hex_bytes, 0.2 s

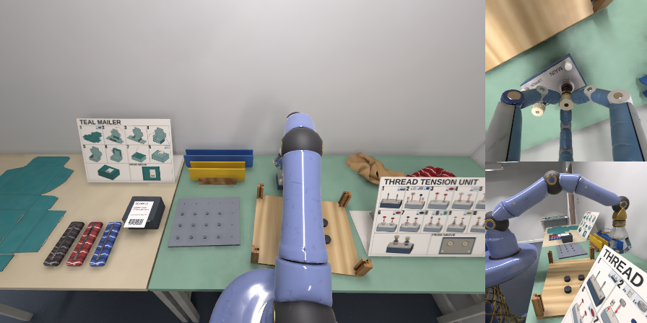R 200 697 675, 1 100 -1, -47 1 88, 19, tips 0 -18 132, 16 8 132, -15 8 132. Base. Camera 788, 0 69 72, 100 0 0

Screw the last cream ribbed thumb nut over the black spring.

802801812800800800FA3800800800800800800800800800800800800
